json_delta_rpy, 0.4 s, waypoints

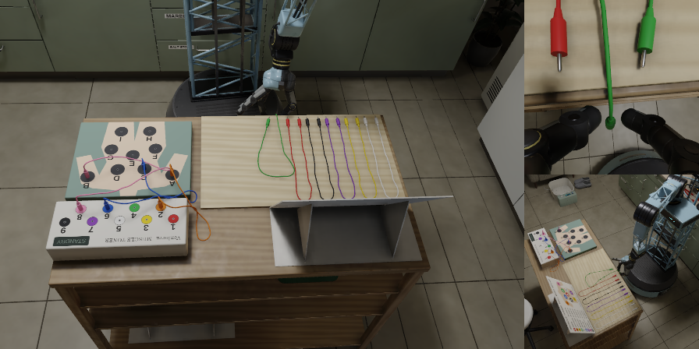R 560 93 762, 44 -15 -89, -26 -97 4, 20, tips 0 -23 176, 30 125 157, 0 21 178, -30 122 159. Base. Camera 1691 -246 1970, -58 16 -80, 19 98 6

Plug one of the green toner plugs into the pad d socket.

{"arm": {"position": {"x": -0.3, "y": 0.3, "z": 0.2}, "grip": 0.04, "thumb": {"thumb_x": 0.0, "thumb_y": 6.7, "thumb_z": 0.0}, "index": {"index_x": 0.0, "index_y": -0.7, "index_z": 0.6}, "middle": {"middle_x": 0.0, "middle_y": -9.6, "middle_z": 0.1}, "ring": {"ring_x": 0.0, "ring_y": 2.0, "ring_z": -2.0}}, "base": {"forward": 0.0, "left": 0.0, "turn_left": 0.1}}
